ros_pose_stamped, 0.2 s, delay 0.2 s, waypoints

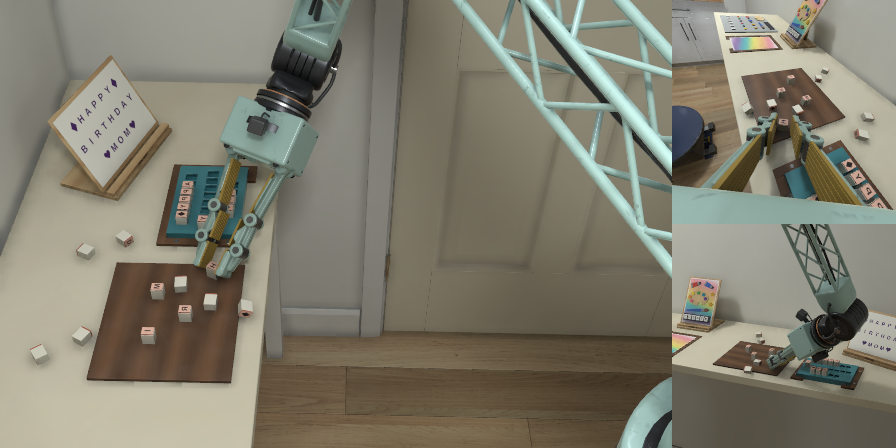R 594 -521 34, 38 69 -62, 88 -48 0, 27. Base. Camera 406 424 1035, 1 -71 -70, -100 -2 1
pose: {position: {x: 0.5943, y: -0.5210, z: 0.0338}, orientation: {x: -0.773, y: -0.462, z: -0.375, w: 0.220}}
gripper: {position: 0.0272}
base: {forward: 0.0000, left: 0.0000, turn_left: 0.000}

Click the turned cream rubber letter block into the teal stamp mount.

pose: {position: {x: 0.5943, y: -0.5190, z: 0.0378}, orientation: {x: -0.821, y: -0.494, z: -0.246, w: 0.149}}
base: {forward: -0.0005, left: 0.0000, turn_left: 0.000}
